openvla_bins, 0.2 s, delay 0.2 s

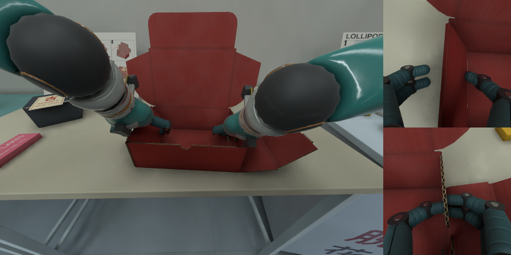R 115 18 370, 2 21 98, 100 2 -3, 0, tips 0 -9 129, 12 6 129, -12 6 130. L -117 11 350, 3 34 94, 100 2 -4, 55, tips 0 37 139, 12 -34 134, -12 -34 134. Base. Head 0 35. Camera 244, 0 -82 -57

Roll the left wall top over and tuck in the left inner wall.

128 130 128 123 128 128 0 128 128 128 128 128 128 128 128 128 128 128 128 128 128 128 106 128 128 128 128 128 128 128 128 128 128 128 128 128 128
